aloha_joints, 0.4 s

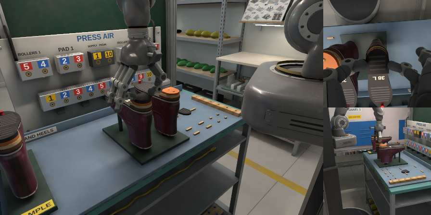R joints 4 19 11 126 -14 42 -66, 475 54 233, -2 3 -100, 44 90 2, 44, tips 0 -34 159, 30 95 176, 0 33 161, -30 95 176. Torso joints 849. Base. Camera 108 547 479, 47 -78 -42, -86 -51 -2
[0.075, 0.340, 0.200, 2.191, -0.245, 0.740, -1.145, 0.29, 0.000, -0.034, 0.159, 0.030, 0.095, 0.176, 0.000, 0.033, 0.161, -0.030, 0.095, 0.176, 0.849, 0.000, 0.000, 0.000]

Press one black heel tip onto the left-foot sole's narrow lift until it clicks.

[0.072, 0.355, 0.198, 2.192, -0.245, 0.723, -1.136, 0.19, 0.000, -0.012, 0.147, 0.030, 0.095, 0.176, 0.000, -0.001, 0.143, -0.030, 0.095, 0.176, 0.849, 0.000, 0.000, 0.000]
